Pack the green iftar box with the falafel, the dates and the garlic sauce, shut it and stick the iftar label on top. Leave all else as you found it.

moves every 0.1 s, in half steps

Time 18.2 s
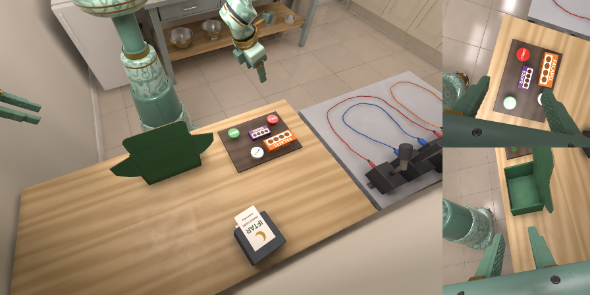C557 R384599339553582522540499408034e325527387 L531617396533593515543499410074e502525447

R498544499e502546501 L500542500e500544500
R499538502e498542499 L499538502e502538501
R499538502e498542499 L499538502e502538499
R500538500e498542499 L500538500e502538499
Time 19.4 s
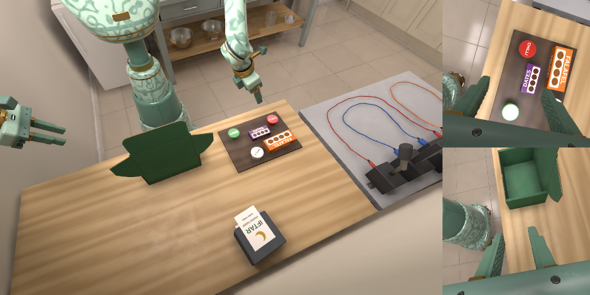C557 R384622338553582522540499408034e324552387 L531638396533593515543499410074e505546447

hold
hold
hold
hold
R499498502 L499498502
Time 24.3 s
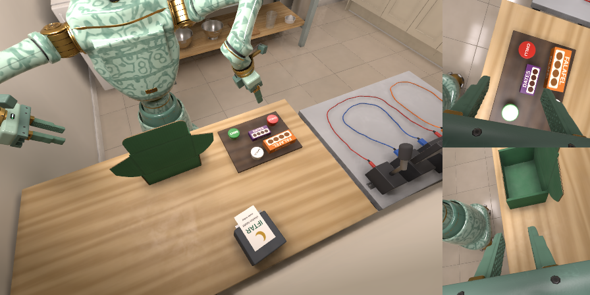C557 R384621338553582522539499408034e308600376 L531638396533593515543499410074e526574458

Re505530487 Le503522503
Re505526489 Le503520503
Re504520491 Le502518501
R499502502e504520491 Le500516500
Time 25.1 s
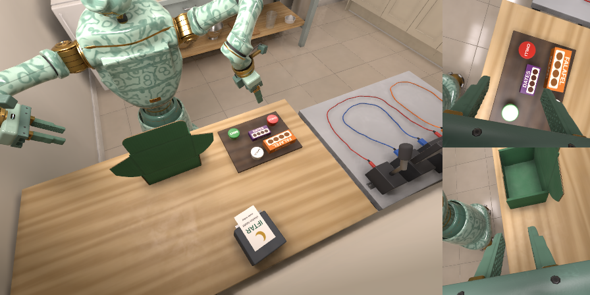C557 R384621338553582522539499408034e309609372 L531638396533593515543499410074e526581459

Re504512493 Le500512500
hold
Re503510495 Le500506500
Re503510495 L499500502e501508498
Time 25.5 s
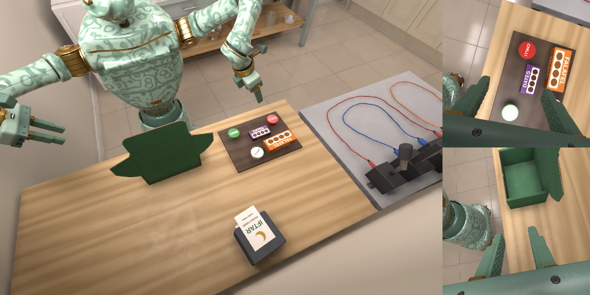C557 R384622339553582522539499408034e310611371 L531638396533593515543499410074e526583459

Le500508500
hold
R499500502
hold
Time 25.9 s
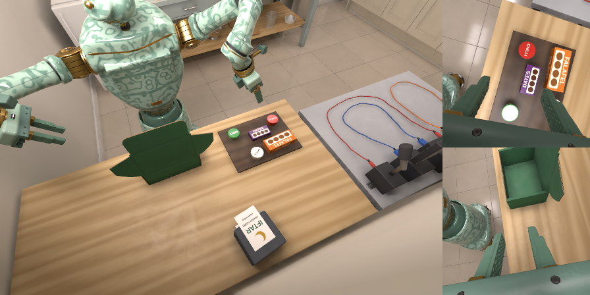C557 R384622339553582522539499408034e310613370 L531638396533593515543499410074e526584459

hold
hold
hold
hold
R499496502 L499498502
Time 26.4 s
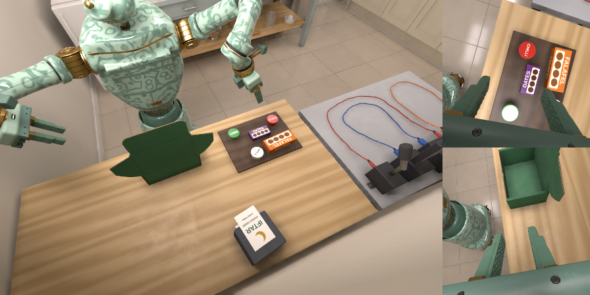C557 R384622338553582522539499408034e310613370 L531639396533593515543499410074e526584459

Re503506495 Le500508500
Re506514493 Le500514500
R500502500e506518491 Le500516500
R500500500e504514493 L500498500e498512499
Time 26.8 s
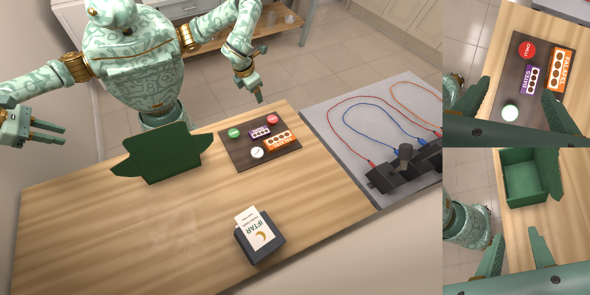C557 R384622338553582522539499408034e311615369 L531639396533593515543499410074e526586459

Re503510495 L499500502
hold
L499498502
hold
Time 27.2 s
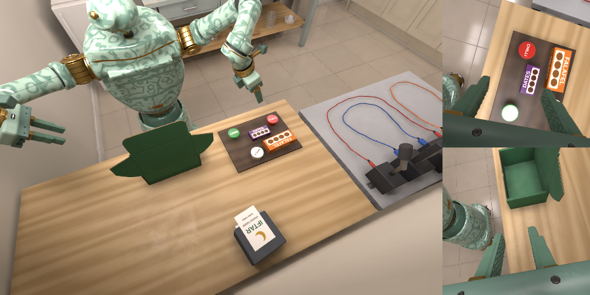C557 R384622338553582522539499408034e311616368 L531638396533593515543499410074e526587459

hold
hold
R499500502 L509510490e505512489
L519522476e510526476
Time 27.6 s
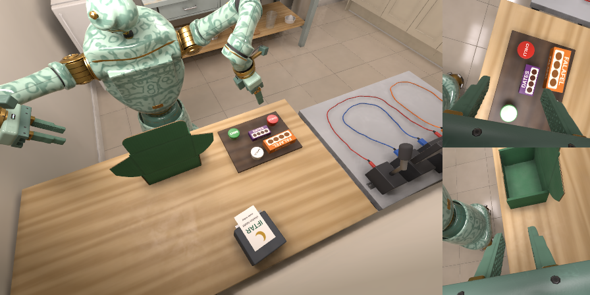C557 R384622339553582522539499408034e311616368 L532640394533593515543499410074e526588458

L533538459e514542460
L545550446e511548449
L555562432500500500500
L559568424500500500500
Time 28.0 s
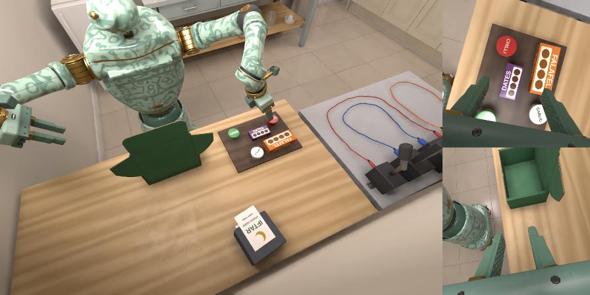C557 R384622339553582522539499408034e311616368 L542651382532593516544500410074e528597447

L556566428500500500500
L551558437
L539542452
L525526467498502499500
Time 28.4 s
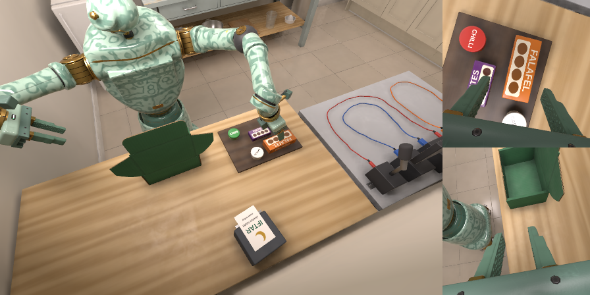C557 R384622338553582522539499408034e311616368 L552663369532593516544501410074e524607433

L512512485
hold
hold
L500498500
hold
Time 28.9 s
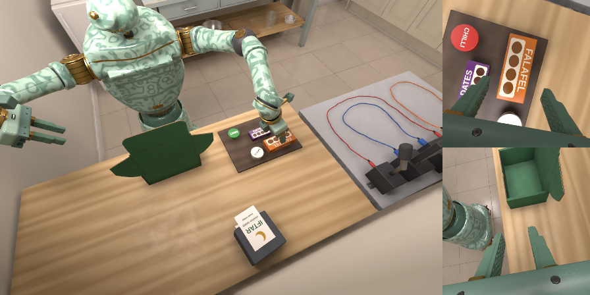C557 R384622338553582522539499408034e311616368 L553664368532593515543500410074e523609431

L500502500500500500497
L505512503
L511526505500500500497
L521544507
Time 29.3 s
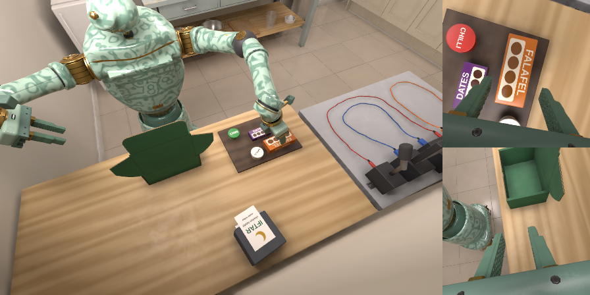C557 R384622338553582522539499408034e311616368 L555668368532593516543500410068e523610431

L527558509
L524560510
L520554509
L516542508
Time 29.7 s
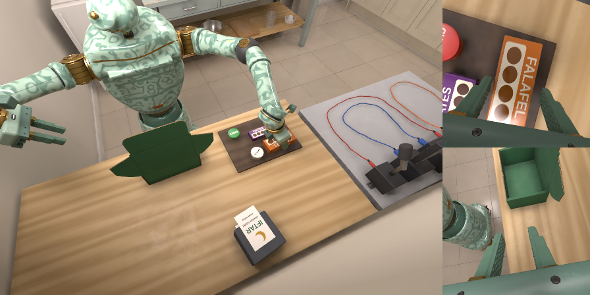C557 R384622338553582522539499408034e311616368 L560680370532593516543500410068e526617431

L511532507499502498497
L505518503
L501506502500500500500
L501502502500500500497
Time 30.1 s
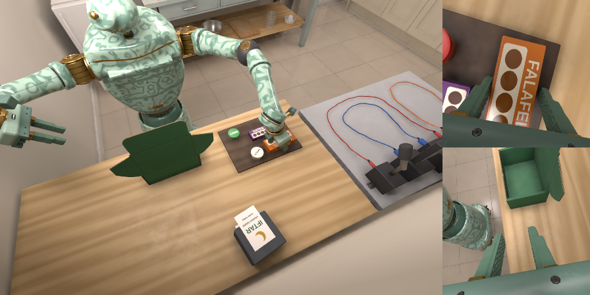C557 R384622338553582522539499408034e311616368 L561684371533593515543500410062e527620432

L501502502500500500500
L500500500500500500497
hold
L500498500500500500497
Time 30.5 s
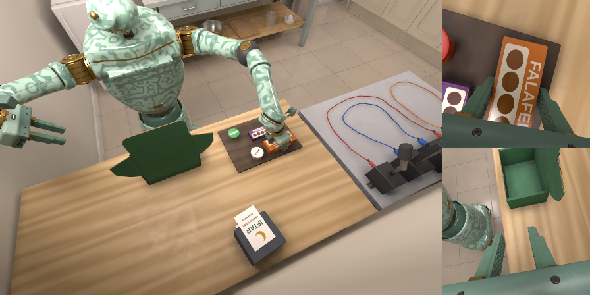C557 R384622338553582522539499408034e311616368 L561684371533593515543500410057e527620432

L499498502
L499498502500500500497
hold
L499498502500500500497
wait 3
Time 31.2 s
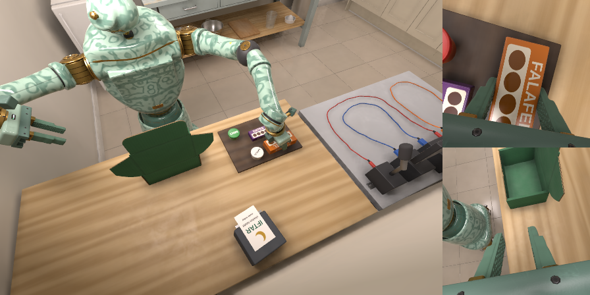C557 R384622338553582522539499408034e311616368 L561684371533593516543500410054e527620432

hold
L502496501
hold
hold
L498498501
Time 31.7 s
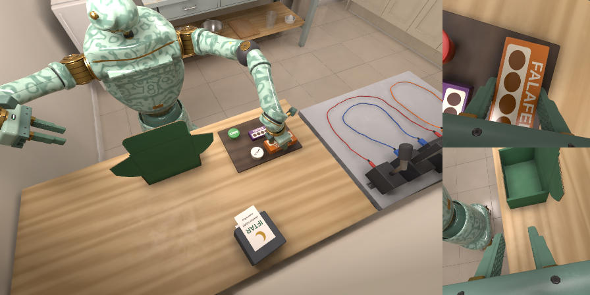C557 R384622338553582522539499408034e311616368 L561684371533593516543500410054e527620431

hold
L499496502
L499482502
L499462502
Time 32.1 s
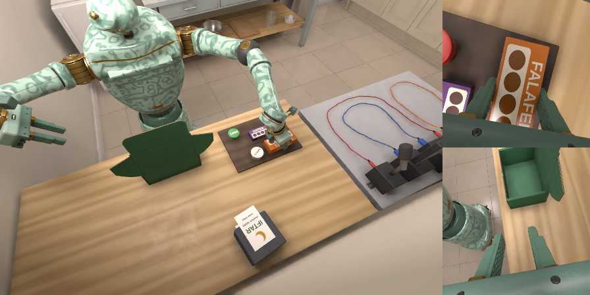C557 R384622338553582522539499408034e311616368 L561682371533593516543500410054e527619432

L493436504
L480414505498500499500
L453412513496500499500
L424424522495500497500
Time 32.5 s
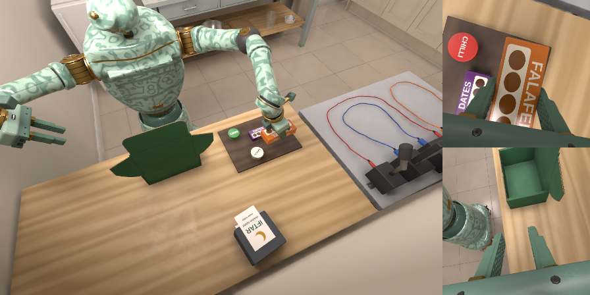C557 R384622338553582522539499408034e311616368 L554665373533593513543498410054e527610436

L400446528493502496500
L384464532491502496500
L378474532490500497500
L378478532492500498500
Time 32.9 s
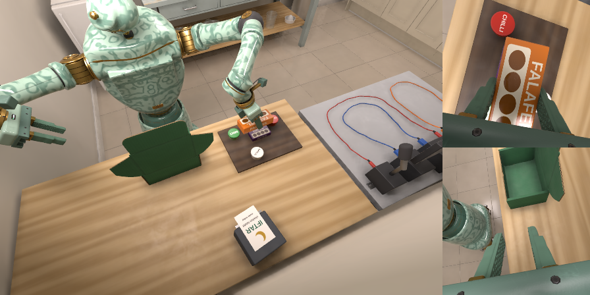C557 R384622338553582522539500408034e311616368 L530658379536593507542490410054e529601445

L376480526494500498500
L372484516496500499500e481488477
L369490501e468490455
L371496487499502502500
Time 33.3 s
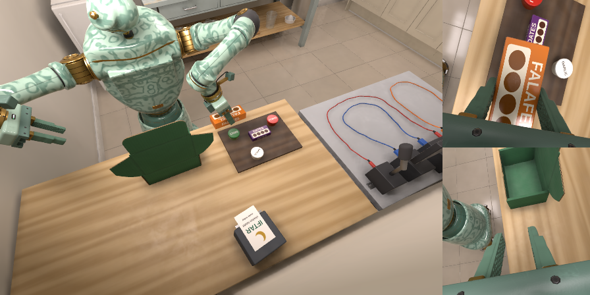C557 R384622338553582522539499408034e311616368 L504655382538592504541487410054e524597441

L371502471503502503500
L374506459505502503500
L376510451507500504500
L379510448507500506500
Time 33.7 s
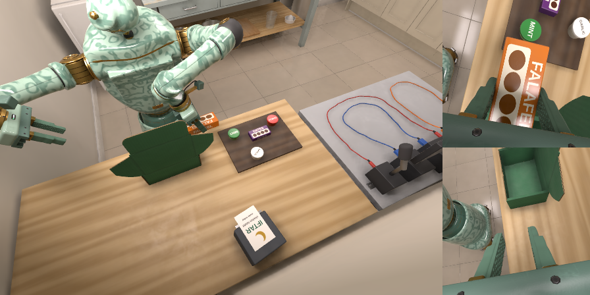C557 R384622338553582522539499408034e311616368 L478656373537593508541492409054e509596424

L380512446507502506500
L382512447507502506500
L388512452507502504500
L402510456505502503500
